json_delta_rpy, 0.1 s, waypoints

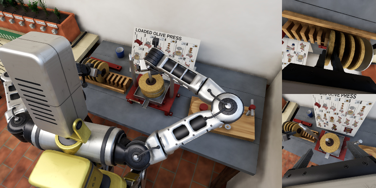R 460 -170 342, 54 20 -82, 35 -94 0, 110. L 569 216 124, 64 -11 -76, 17 98 1, 22. Base. Camera -142 -334 999, 55 22 -81, 25 -96 -9

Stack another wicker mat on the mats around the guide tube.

{"right": {"position": {"x": 0.6, "y": -0.2, "z": 0.4}}, "left": {"position": {"x": -0.1, "y": 0.1, "z": 0.3}, "rotation": {"roll": -0.7, "pitch": 0.3, "yaw": 0.2}, "grip": 0.00}, "base": {"forward": -0.1, "left": 0.1, "turn_left": 0.0}}
